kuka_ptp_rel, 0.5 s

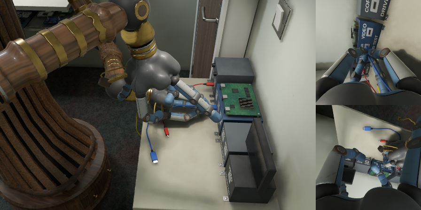R joints 49 83 -88 114 73 -85 -13, 694 -182 176, 26 6 -96, 21 97 12, 28, tips 0 -24 163, 144 0 159, 0 24 162, -145 0 158. L joints 17 24 -71 97 -48 -80 127, 770 -1 50, 92 29 -27, 9 -83 -55, 1, tips 0 11 179, 13 0 180, 0 -9 180, -8 0 180. Torso joints 339. Camera 834 -668 679, -23 69 -69, 95 31 0

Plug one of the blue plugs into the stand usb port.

R: PTP_REL {A1 -0.05, A2 -0.01, A3 -0.01, A4 -0.12, A5 0.01, A6 0.02, A7 -0.06}
R: GRIP(28.0)
L: PTP_REL {A1 -0.21, A2 0.11, A3 0.16, A4 -0.83, A5 0.00, A6 0.45, A7 0.55}
L: GRIP(0.0)
